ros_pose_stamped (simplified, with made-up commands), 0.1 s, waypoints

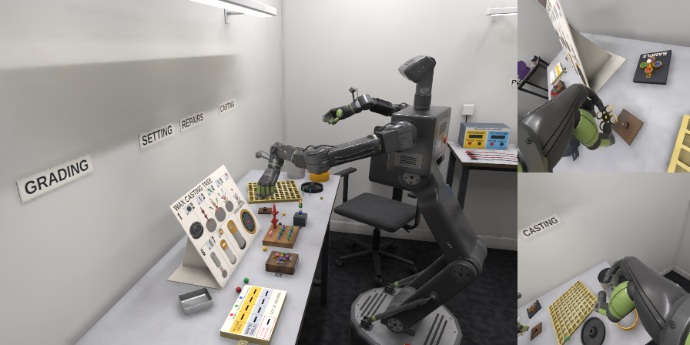R 509 -97 320, 28 77 -57, 94 -35 -1, 8, tips 18 30 106, 18 64 107, 6 43 74, -10 40 66, -21 39 59. L 528 423 71, 0 1 -100, 8 -100 -1, 15, tips 18 -22 109, 18 -61 110, 7 -44 67, -10 -41 60, -21 -40 54. Base. Camera -376 1607 697, 59 -74 -32, -79 -61 -3
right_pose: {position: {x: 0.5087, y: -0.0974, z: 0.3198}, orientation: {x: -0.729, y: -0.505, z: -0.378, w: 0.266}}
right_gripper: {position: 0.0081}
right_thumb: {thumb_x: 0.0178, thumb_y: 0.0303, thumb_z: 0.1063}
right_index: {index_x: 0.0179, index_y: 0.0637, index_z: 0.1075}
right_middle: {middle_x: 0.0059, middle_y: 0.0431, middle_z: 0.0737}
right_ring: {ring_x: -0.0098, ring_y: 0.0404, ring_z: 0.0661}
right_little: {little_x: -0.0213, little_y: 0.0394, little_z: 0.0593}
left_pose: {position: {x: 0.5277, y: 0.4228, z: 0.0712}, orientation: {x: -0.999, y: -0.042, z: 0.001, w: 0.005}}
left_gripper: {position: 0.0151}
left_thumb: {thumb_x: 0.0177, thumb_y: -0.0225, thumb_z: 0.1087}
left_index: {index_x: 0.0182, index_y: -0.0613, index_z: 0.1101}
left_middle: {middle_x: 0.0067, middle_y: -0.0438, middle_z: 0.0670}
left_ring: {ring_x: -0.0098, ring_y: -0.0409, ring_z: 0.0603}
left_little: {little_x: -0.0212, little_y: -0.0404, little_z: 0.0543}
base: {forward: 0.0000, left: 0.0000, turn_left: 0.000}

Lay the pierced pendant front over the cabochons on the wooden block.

right_pose: {position: {x: 0.5086, y: -0.0974, z: 0.3197}, orientation: {x: -0.725, y: -0.512, z: -0.377, w: 0.265}}
right_index: {index_x: 0.0178, index_y: 0.0634, index_z: 0.1074}
right_middle: {middle_x: 0.0058, middle_y: 0.0433, middle_z: 0.0740}
right_ring: {ring_x: -0.0098, ring_y: 0.0405, ring_z: 0.0662}
right_little: {little_x: -0.0211, little_y: 0.0393, little_z: 0.0593}
left_pose: {position: {x: 0.5033, y: 0.4471, z: 0.1376}, orientation: {x: -0.999, y: -0.046, z: -0.001, w: 0.007}}
left_gripper: {position: 0.0012}
left_thumb: {thumb_x: 0.0174, thumb_y: -0.0263, thumb_z: 0.1060}
left_index: {index_x: 0.0195, index_y: -0.0526, index_z: 0.1061}
left_middle: {middle_x: 0.0067, middle_y: -0.0438, middle_z: 0.0666}
left_ring: {ring_x: -0.0098, ring_y: -0.0417, ring_z: 0.0586}
left_little: {little_x: -0.0205, little_y: -0.0398, little_z: 0.0549}
base: {forward: -0.0001, left: 0.0004, turn_left: 0.000}
